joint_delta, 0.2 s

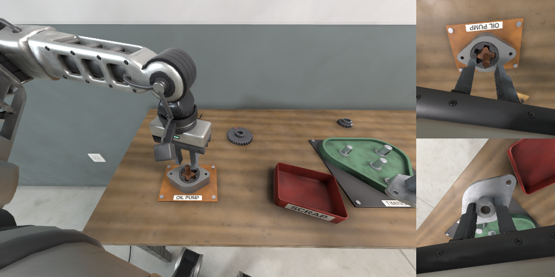R joints 116 73 -103 117 -77 98 -120, 364 -315 965, 0 0 -100, 27 96 0, 29. L joints 108 48 -99 133 -78 85 -96, 306 146 922, 0 0 -100, 0 100 0, 32. Torso joints 334. Base. Head 19 44. Camera 118 26 1211, 68 23 -70, 32 -95 0

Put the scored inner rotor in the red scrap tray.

R500500500500500501500471 L475500483506463484507500 B500500500
